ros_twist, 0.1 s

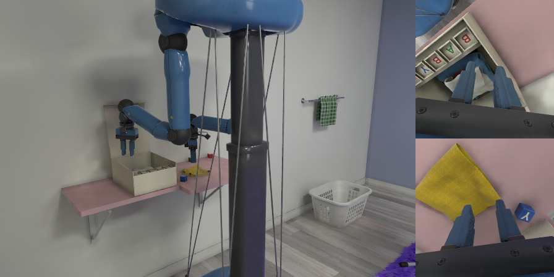R 375 -58 97, 0 -4 -100, -84 54 -2, 35. L 385 318 199, 9 0 -100, 70 71 6, 30. Base. Camera -949 846 556, 78 -59 -21, -61 -79 -1

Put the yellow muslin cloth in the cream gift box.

right_twist: {linear: {x: -0.026, y: -0.046, z: -0.015}, angular: {x: 0.04, y: 0.06, z: 0.66}}
right_gripper: {position: 0.035}
left_twist: {linear: {x: 0.000, y: 0.000, z: 0.000}, angular: {x: 0.00, y: 0.00, z: 0.00}}
left_gripper: {position: 0.030}
cmd_vel: {linear: {x: 0.000, y: 0.000}, angular: {z: 0.00}}
